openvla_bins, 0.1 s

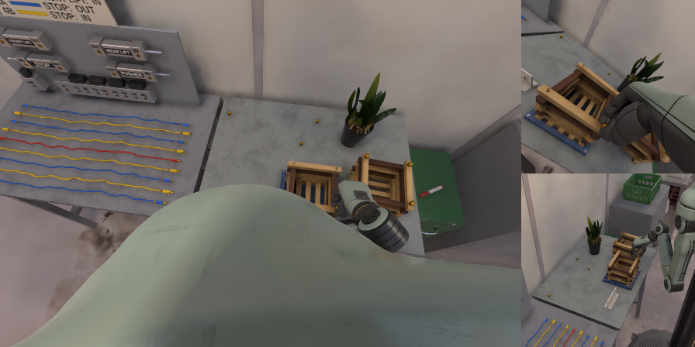R 237 103 733, 0 44 90, 14 -89 44, 4, tips 19 43 149, 31 67 150, 8 66 150, -14 51 67. Base. Camera 878, 0 -44 -90

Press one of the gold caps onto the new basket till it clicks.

128 128 129 128 128 128 0 128 130 127 127 127 128 128 127 127 128 128 128 128 128 128
